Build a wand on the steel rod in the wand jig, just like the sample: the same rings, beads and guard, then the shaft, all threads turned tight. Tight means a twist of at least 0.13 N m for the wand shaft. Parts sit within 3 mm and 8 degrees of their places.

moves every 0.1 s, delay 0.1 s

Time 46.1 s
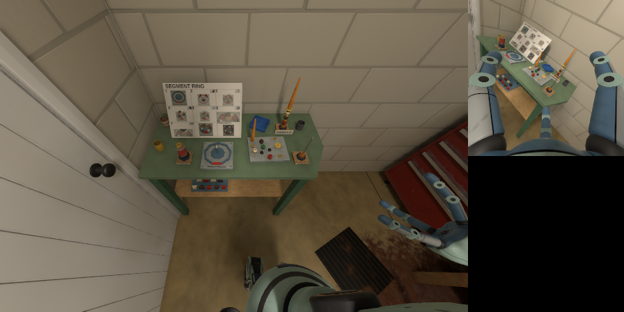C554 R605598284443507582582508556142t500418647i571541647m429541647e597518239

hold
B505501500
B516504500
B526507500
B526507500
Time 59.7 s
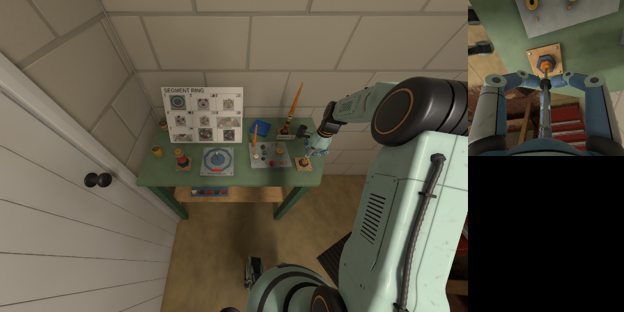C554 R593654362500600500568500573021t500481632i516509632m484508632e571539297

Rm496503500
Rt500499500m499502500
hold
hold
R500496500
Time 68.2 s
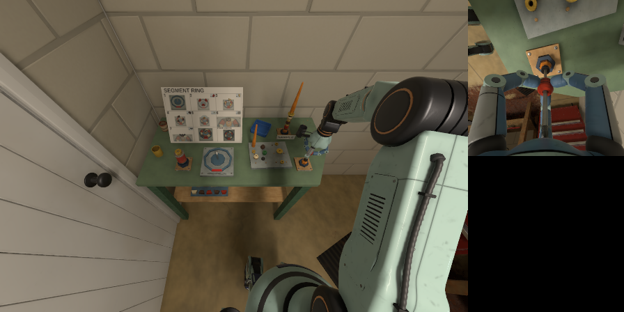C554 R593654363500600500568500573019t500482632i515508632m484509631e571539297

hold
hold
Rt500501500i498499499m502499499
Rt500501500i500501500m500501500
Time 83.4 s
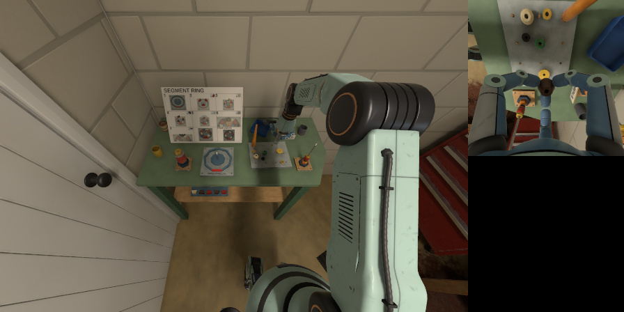C554 R558645380493600503546501589023t500481632i517510632m483509632e556542301

R535468483
R536470483
R538476482
R539484482
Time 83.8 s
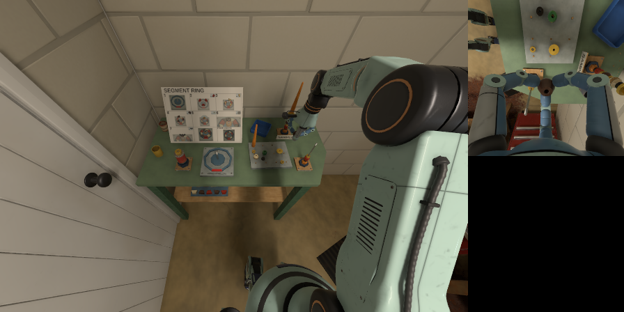C554 R573630372493600503546501589023t500481632i517510632m483509632e563532292

R539491482
R534495485
R524498489
R514500494
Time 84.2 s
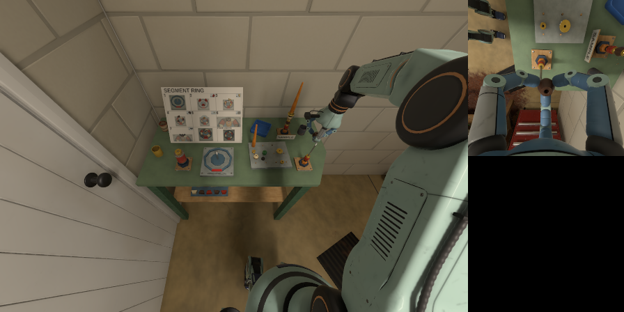C554 R590625364493600503546501589023t500481632i517510632m483509632e569528287

hold
hold
R500500500
hold
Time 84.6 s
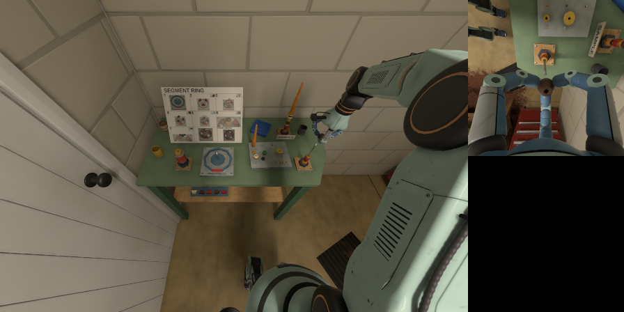C554 R593625363493600502546501589023t500481632i517510632m483509632e570528286

R500503499
R500509499
R500513500
R500514500
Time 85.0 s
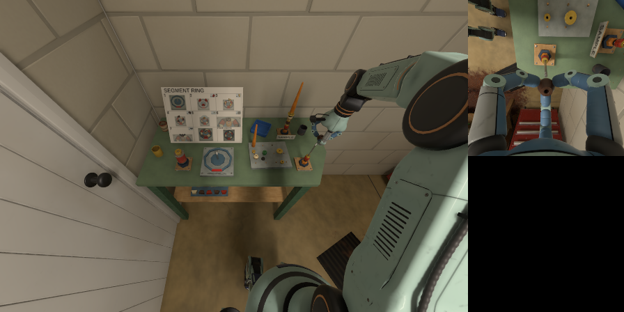C554 R593628362493600502546501589023t500481632i517510632m483509632e570529287

R500513500
R500511500
R500511500
R500513500
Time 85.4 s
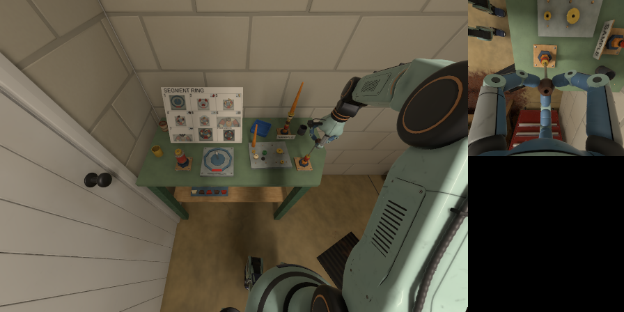C554 R593634362493600502546501589023t500481632i517510632m483509632e571531289

R500519500
R500527500
R500532501
R500532500
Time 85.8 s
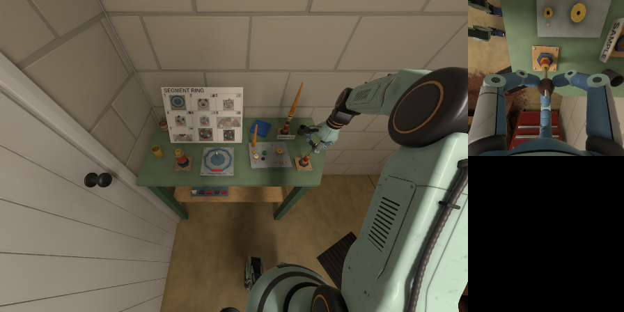C554 R593643362493600502546501589023t500481632i517510632m483509632e572534291

R500527500
R500519500
R500512500
R500504500
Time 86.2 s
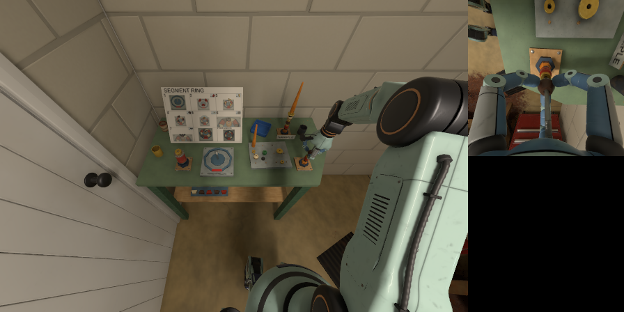C554 R593654362493600502546501589023t500481632i517510632m483509632e573539296

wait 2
Rt500501500i497498499m503498499
Rt500500499i499500500m501500500
Rt500498500i502501500m498501500
Rt500497500i502502500m498502500
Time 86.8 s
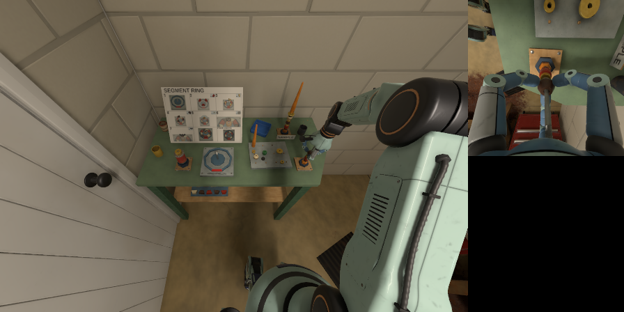C554 R593654363493600502546501589023t500480633i518510632m483509633e573539296

Rt500498500
hold
R500496500t500499500m499501500
R500488500
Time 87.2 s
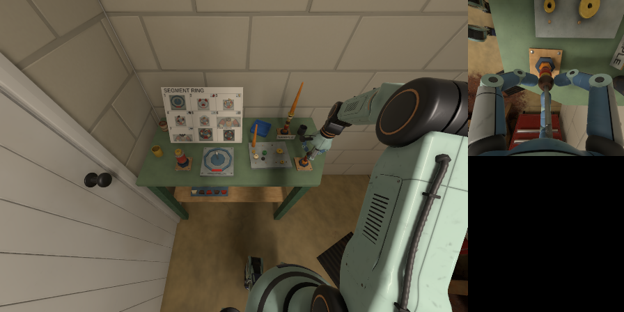C554 R593654362493600502546501589028t500478632i519511632m481511633e573539296

R500477500
R500466500
R499461500500503499500
R498460500499508499500
